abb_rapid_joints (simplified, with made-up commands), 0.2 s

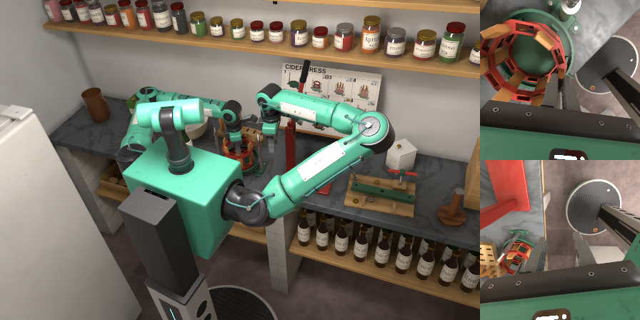R joints 132 43 -102 128 -55 86 -27, 380 -145 360, -1 0 -100, -95 -31 1, 42. L joints 89 35 -93 115 88 -86 25, 501 102 154, 1 -1 -100, -81 -58 0, 8. Torso joints 705. Base. Camera -611 -712 1341, 60 44 -67, 50 -86 -11
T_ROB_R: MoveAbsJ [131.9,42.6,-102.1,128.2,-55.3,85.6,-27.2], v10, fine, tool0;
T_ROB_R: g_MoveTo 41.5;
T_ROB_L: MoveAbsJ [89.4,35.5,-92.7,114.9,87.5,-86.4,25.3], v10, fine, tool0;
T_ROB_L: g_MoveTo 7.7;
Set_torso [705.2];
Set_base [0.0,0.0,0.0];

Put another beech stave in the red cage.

T_ROB_L: MoveAbsJ [89.4,35.6,-92.7,114.8,87.6,-86.4,25.2], v10, fine, tool0;
T_ROB_L: g_MoveTo 20.7;
Set_base [-0.1,0.2,0.0];
